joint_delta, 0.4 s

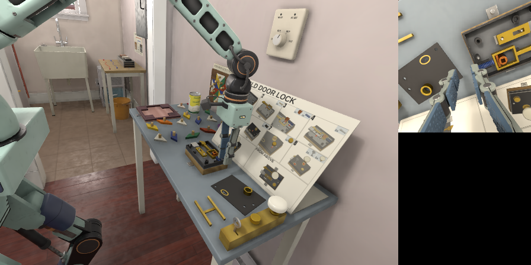R joints -9 47 -17 84 16 51 -14, 600 -25 77, 0 0 -100, -1 100 0, 24. Torso joints 348. Base. Camera 308 -491 429, 34 82 -46, 94 -34 9

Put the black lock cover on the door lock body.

R616530596431412518112500 T501
